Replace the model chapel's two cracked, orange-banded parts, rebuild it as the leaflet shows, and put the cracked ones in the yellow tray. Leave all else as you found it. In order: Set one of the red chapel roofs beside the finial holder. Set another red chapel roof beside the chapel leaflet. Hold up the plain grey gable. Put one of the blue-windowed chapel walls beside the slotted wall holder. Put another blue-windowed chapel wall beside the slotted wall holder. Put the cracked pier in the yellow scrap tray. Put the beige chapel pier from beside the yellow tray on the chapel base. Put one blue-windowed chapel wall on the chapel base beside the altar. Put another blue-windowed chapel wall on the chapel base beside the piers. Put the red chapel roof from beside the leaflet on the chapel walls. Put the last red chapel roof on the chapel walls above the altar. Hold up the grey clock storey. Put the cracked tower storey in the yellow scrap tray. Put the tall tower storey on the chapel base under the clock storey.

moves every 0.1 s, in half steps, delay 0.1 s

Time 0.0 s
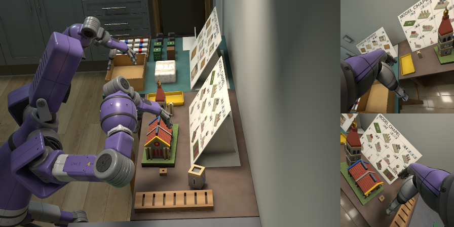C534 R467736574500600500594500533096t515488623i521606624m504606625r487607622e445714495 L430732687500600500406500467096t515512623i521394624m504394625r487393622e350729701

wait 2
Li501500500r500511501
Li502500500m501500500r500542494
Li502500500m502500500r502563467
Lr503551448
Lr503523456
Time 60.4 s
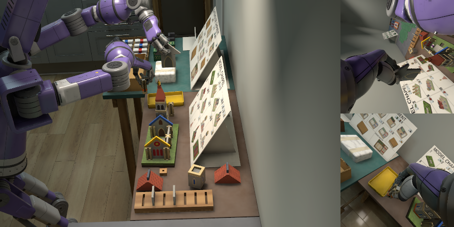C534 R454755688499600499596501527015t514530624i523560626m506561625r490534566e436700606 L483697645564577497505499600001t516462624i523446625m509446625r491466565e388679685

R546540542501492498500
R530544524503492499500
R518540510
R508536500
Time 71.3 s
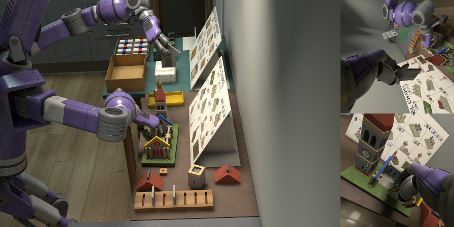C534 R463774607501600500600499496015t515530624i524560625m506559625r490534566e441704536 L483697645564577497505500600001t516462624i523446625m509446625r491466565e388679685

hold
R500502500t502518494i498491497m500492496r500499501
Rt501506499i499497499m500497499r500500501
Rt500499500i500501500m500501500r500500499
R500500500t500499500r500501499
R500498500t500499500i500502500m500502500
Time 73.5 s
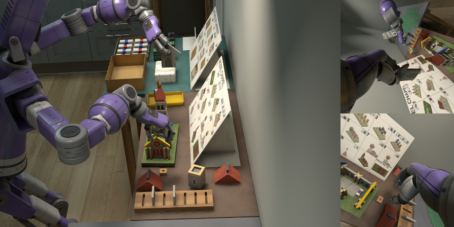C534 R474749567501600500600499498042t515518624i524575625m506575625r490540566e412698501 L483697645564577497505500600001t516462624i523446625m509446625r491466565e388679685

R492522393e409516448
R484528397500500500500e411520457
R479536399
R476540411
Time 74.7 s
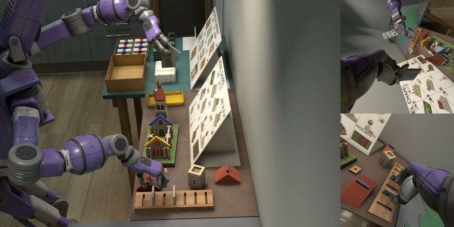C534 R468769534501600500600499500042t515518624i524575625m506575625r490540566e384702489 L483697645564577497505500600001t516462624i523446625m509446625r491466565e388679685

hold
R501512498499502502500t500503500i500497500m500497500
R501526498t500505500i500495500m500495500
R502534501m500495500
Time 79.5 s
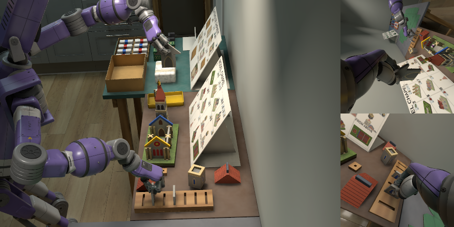C534 R468773534500600500600500499001t515535625i524551625m507551626r491534567e387702490 L483697645564577497505500600001t516462624i523446625m509446625r491466565e388679685

R497426529500502500500e498498499
R496422551e516500503
R495424570500502500500
R495428584
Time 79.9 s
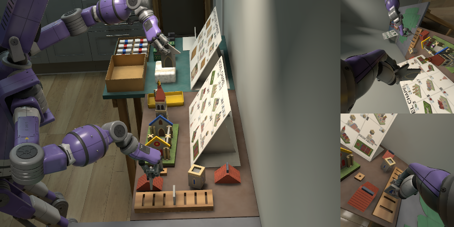C534 R467757543500600500600500498001t515535625i524551625m507551626r491534567e388702490 L483697645564577497505499600001t516462624i523446625m509446625r491466565e388679685

R494436592500502500500
R492446598
R492454605500502500500
R493464609
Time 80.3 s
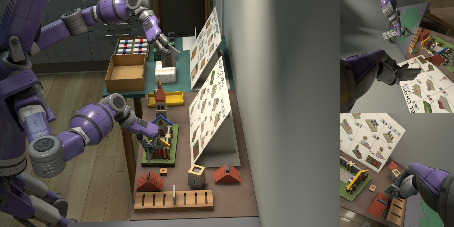C534 R465745563500600500600500496001t515535625i524551625m507551626r491534567e405699496 L483697645564577497505499600001t516462624i523446625m509446625r491466565e388679685

R492476611498502499500
R492490613500504500500
R490502612e596476587
R492520600500502500500
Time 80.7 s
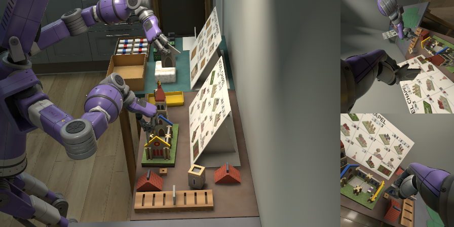C534 R464742583501600500600499494001t515535625i524551625m507551626r491534567e421696507 L483697645564577497505499600001t516462624i523446625m509446625r491466565e388679685

R493532584
R495546557
R497550535500502500500
R500542513
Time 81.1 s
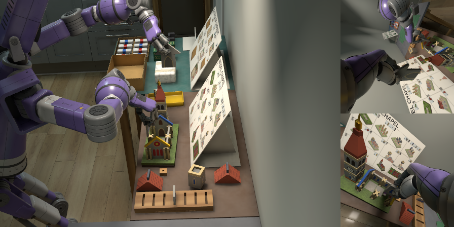C534 R462750599501600499600499493001t515535625i524551625m507551626r491534567e436695525 L483697646564577497505499600001t516462624i523446625m509446625r491466565e388679685

R499534504
R498518499
hold
hold
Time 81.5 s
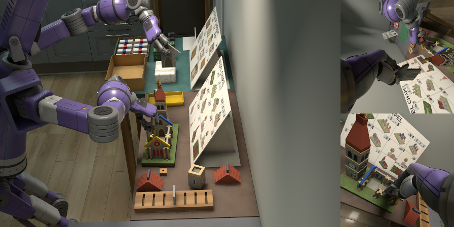C534 R462755599501600499600499493001t515535625i524551625m507551626r491534567e436697526 L483697645564577497505499600001t516462624i523446625m509446625r491466565e388679685

R500506500
R503514499502502501500
R503516499
R501514498500502500500
R498512499
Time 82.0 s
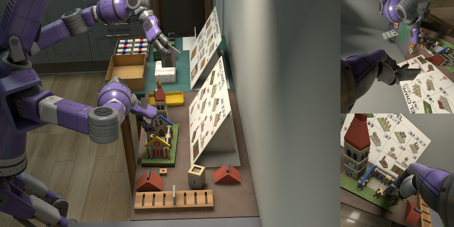C534 R463758599501600500600499492001t515535625i524551625m507551626r491534567e436698526 L483697645564577497505500600001t516462624i523446625m509446625r491466565e388679685

R500510500
R500508500
R500508500
R500508500
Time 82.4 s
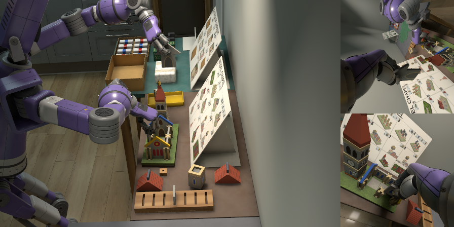C534 R462760599501600500600499491001t515535625i524551625m507551626r491534567e437698527 L483697645564577497505500600001t516462624i523446625m509446625r491466565e388679685

R500508500
hold
hold
hold
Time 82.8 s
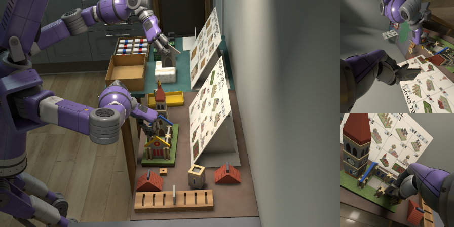C534 R462761599501600500600499491001t515535625i524551625m507551626r491534567e437699527 L483697645564577497505500600001t516462624i523446625m509446625r491466565e388679685

R500510500
R500522500
R499532502
R499538502
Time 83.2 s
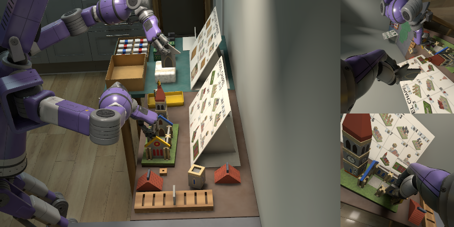C534 R463764599501600500600499491001t515535625i524551625m507551626r491534567e437700527 L483697645564577497505499600001t516462624i523446625m509446625r491466565e388679685

R498540499
R498538499501502498500
R500530500e504506508
R500520500
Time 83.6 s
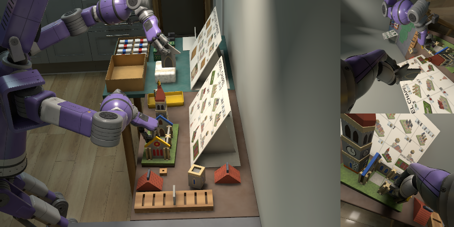C534 R462772599501600500600499491001t515535625i524551625m507551626r491534567e437703528 L483697645564577497505499600001t516462624i523446625m509446625r491466565e388679685

R500510500
R500508500
hold
hold
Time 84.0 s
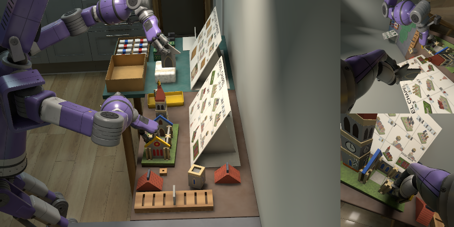C534 R462774599502600500600498490001t515535625i524550625m507551626r491534567e438703529 L483697645564577497505499600001t516462624i523446625m509446625r491466565e388679685

R500502500t503525490i496488495m499489494r500499500
R500504500t501509497i499496498m500496498r500499500
R500502500t500499500i501500500m499500500r500501500
Rt500499500i501501500m498501500r500501500
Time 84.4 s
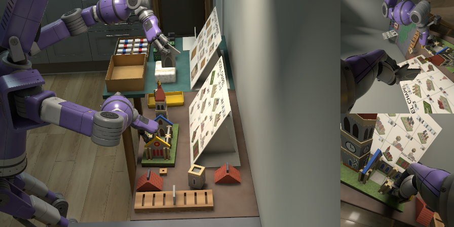C534 R462774599502600500600498490002t515534625i524551626m508551626r491533567e438703529 L483697645564577497505500600001t516462624i523446625m509446625r491466565e388679685

R500498500t500499500i500502500m499502500
R500492500t500499500i500503500m500503500
R500482500t500496499i501507499m500507499r500501500
R498472499t500491499i500512499m500513499r500503500
